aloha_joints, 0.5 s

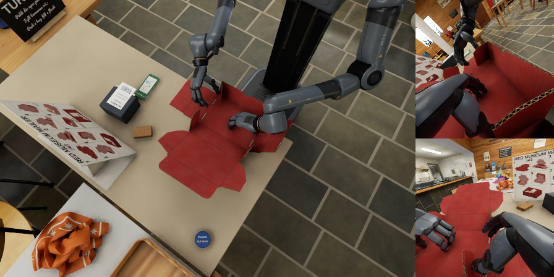R joints -8 21 -20 111 35 -43 37, 512 -105 867, 5 70 -72, 100 -8 -1, 62, tips 17 8 124, 27 87 125, 6 86 125, -16 86 121. L joints 22 29 -36 90 65 -66 -52, 519 78 818, 1 -1 -100, -11 99 -1, 76, tips 17 3 123, 28 -90 125, 6 -91 124, -17 -93 121. Torso joints 740. Base. Camera 930 245 1821, -26 -24 -93, -61 79 -4
[0.392, 0.502, -0.622, 1.578, 1.135, -1.156, -0.911, 0.80, 0.017, 0.003, 0.123, 0.028, -0.090, 0.125, 0.006, -0.091, 0.124, -0.017, -0.093, 0.121, -0.131, 0.371, -0.356, 1.930, 0.618, -0.758, 0.640, 0.64, 0.017, 0.008, 0.124, 0.027, 0.087, 0.125, 0.006, 0.086, 0.125, -0.016, 0.086, 0.121, 0.740, 0.000, 0.000, 0.000]

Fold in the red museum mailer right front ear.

[0.396, 0.491, -0.636, 1.543, 1.134, -1.151, -0.926, 0.78, 0.017, -0.002, 0.124, 0.027, -0.092, 0.125, 0.006, -0.092, 0.124, -0.017, -0.093, 0.121, -0.105, 0.292, -0.520, 1.931, 0.219, -0.918, 0.697, 0.65, 0.018, 0.008, 0.124, 0.027, 0.087, 0.124, 0.006, 0.086, 0.124, -0.016, 0.086, 0.121, 0.739, 0.000, 0.000, 0.000]
